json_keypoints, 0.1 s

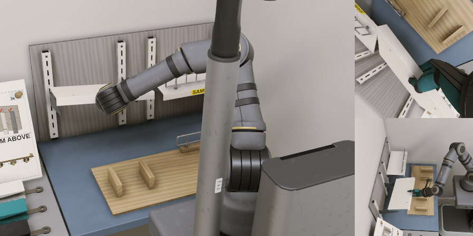R 545 178 1065, 99 -8 9, 9 -9 -99, 1, tips 17 42 99, 18 57 107, 3 54 106. Base. Camera -694 539 1775, 77 -37 -53, -41 -91 4
{"arm": {"points": [425.6, 187.5, 1053.5, 543.8, 178.7, 1075.1, 545.6, 176.7, 1054.5], "thumb": [16.8, 42.3, 98.7], "index": [18.4, 57.0, 107.4], "middle": [2.8, 54.3, 106.4]}, "base": [0.0, 0.0, 0.000]}

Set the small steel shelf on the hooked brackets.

{"arm": {"points": [471.2, 178.2, 1017.9, 585.2, 179.5, 1056.8, 590.0, 176.8, 1037.6], "thumb": [20.3, 67.6, 77.5], "index": [17.1, 47.4, 105.9], "middle": [3.5, 43.3, 102.6]}, "base": [-0.1, -0.1, 0.000]}
